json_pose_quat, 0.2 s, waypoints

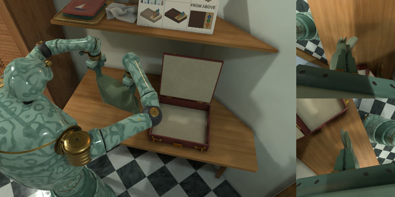R 492 -129 357, 0 1 -100, -99 -12 0, 4. L 478 117 357, 0 0 -100, 100 4 0, 4. Base. Camera -105 -654 1184, 54 38 -75, 59 -81 1
{"right": {"position": [0.492, -0.129, 0.357], "rotation": [0.004, -0.750, 0.662, 0.001], "gripper": 0.004}, "left": {"position": [0.478, 0.117, 0.357], "rotation": [0.002, -0.692, -0.722, 0.000], "gripper": 0.004}, "base": [0.000, 0.000, 0.000]}

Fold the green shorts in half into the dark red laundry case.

{"right": {"position": [0.500, -0.134, 0.357], "rotation": [0.005, -0.763, 0.647, -0.002], "gripper": 0.000}, "left": {"position": [0.477, 0.112, 0.358], "rotation": [0.003, -0.676, -0.737, 0.000], "gripper": 0.000}}
